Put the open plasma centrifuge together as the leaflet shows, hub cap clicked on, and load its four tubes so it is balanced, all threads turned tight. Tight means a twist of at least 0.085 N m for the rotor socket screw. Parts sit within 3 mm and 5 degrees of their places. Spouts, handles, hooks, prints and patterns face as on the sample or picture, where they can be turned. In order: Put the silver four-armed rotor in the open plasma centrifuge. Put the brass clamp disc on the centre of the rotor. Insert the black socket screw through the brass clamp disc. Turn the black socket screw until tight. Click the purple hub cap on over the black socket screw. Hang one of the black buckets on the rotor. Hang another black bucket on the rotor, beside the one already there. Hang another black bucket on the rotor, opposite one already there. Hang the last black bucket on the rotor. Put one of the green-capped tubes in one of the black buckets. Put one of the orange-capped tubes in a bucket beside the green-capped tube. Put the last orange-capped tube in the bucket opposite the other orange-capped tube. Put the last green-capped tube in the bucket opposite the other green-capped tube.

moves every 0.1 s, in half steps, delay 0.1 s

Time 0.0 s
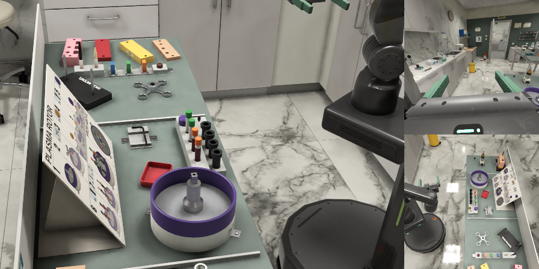C534 R590634599544507410411494456110e646581647

hold
B502501505
B509505516
R500500502 B517510532
B525516548
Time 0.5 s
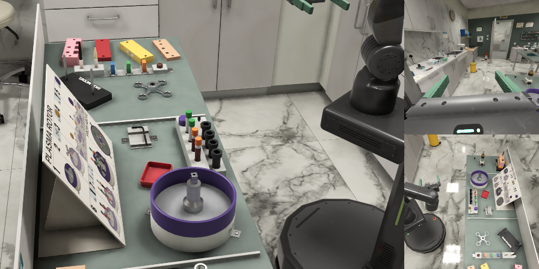C534 R589634596548507412413493452110e642581648

B531520560
B535523568
B536524571
B535523571
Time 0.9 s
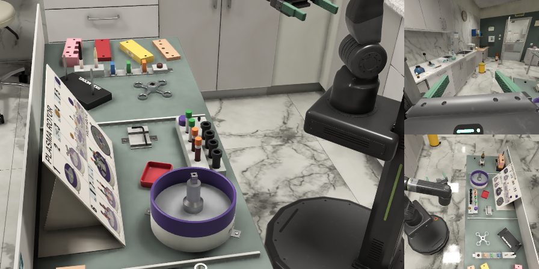C534 R582634587562507422422494438110e628581647

B533521566
B529519557
B523515544
B515509530
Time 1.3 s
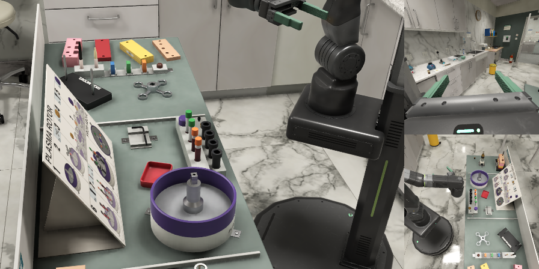C534 R576634574576507435436494424110e608581641

B507504514
hold
hold
hold
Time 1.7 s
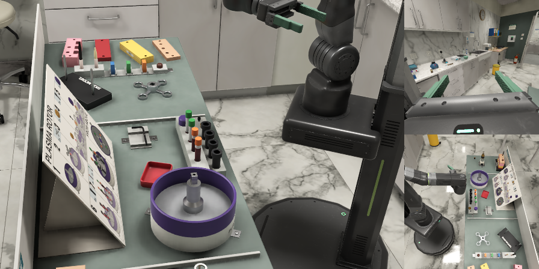C534 R576634573578507437438494422110e606581640

hold
R493510508506502506500
R486524515514502515495
R475542527524504526500
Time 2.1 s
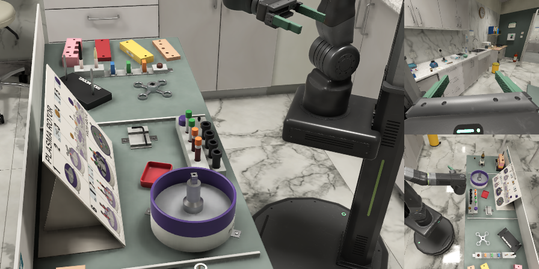C534 R575636574577511437437494423110e606581640

R463556536533504535491
R450568550539500544500
R440572560545494550495
R430572568545486550500
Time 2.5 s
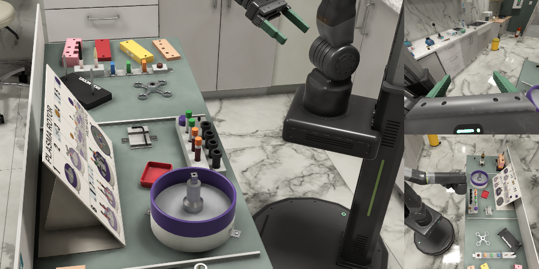C534 R566648582568546443438497422096e607581641

R427568573545478550496
R425564577545468545500
R422558577543462541496
R420554578541456538500
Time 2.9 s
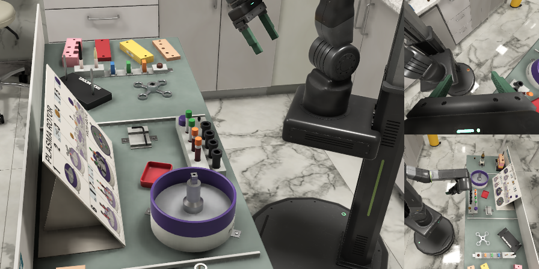C534 R548663600552583480456506410088e601582638

R420550581539450532496
R421548579538446527500
R420544578538442522497
R422540575537440517500
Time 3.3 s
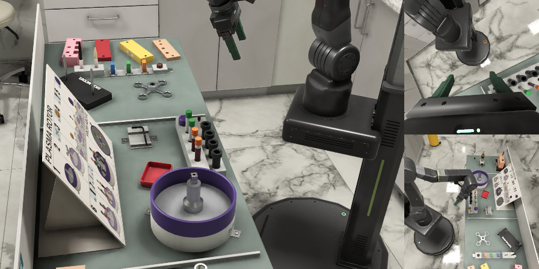C534 R531674616534592521489526404081e592584632

R423538573534438513496
R425536569531436507500
R428534567531436502497
R430534564531436499500
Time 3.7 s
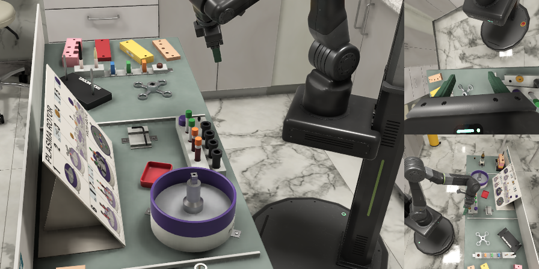C534 R517680629515586549524545414074e585586628

R432532560528434496497
R434532557527434493500
R436532553527436490497
R439532548527436486500
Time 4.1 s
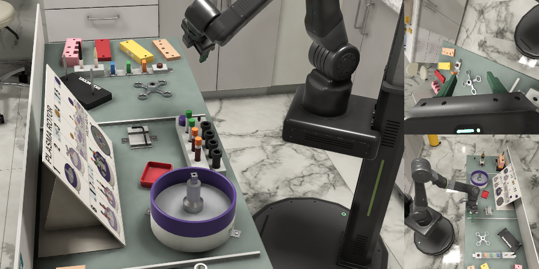C534 R502687641490574567560558444068e578588625

R442532545526436483497
R446534540525436480500
R450534538525438480497
R455534534525438477500
